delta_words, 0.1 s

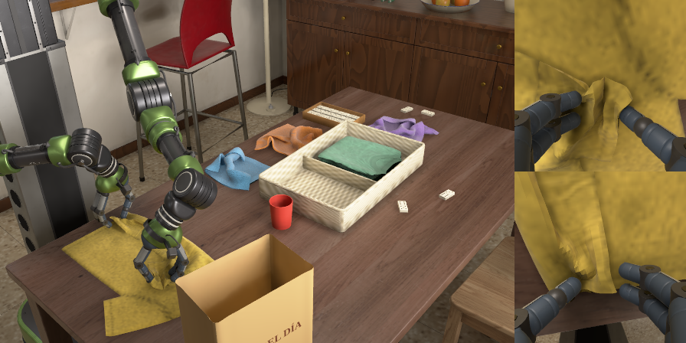R -420 838 1197, -9 99 -10, -67 -13 -73, 37, tips 0 -28 145, 12 26 146, -12 26 147. L -256 838 959, -13 99 -5, -93 -14 -33, 37, tips 0 27 145, 12 -26 146, -12 -26 146. Base. Camera 864, -2 51 86, 100 4 0

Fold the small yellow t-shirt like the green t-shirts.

R left 11 up 2 near 13 tipaway 1 tipright 1 open 1t500500500i500501500m500500500 L left 16 up 3 near 6 tipright 1 close 7t500495499i500504499m500504499 B500500500
